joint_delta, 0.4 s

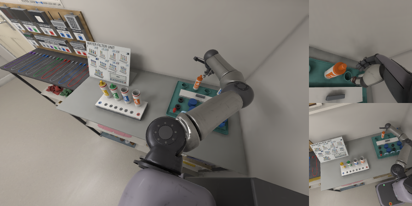R joints 83 138 85 68 -114 -64 65, -89 -740 189, 1 1 -100, -57 -82 -1, 26, tips 13 20 105, 20 59 106, 5 59 106, -8 34 55. Torso joints 765. Base. Head -71 54. Camera 71 -72 668, 19 -55 -81, -95 -32 0

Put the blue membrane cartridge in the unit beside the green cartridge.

R511476492411517523446501t500500500i500500500m500500500r500500499 B500500500 E501500
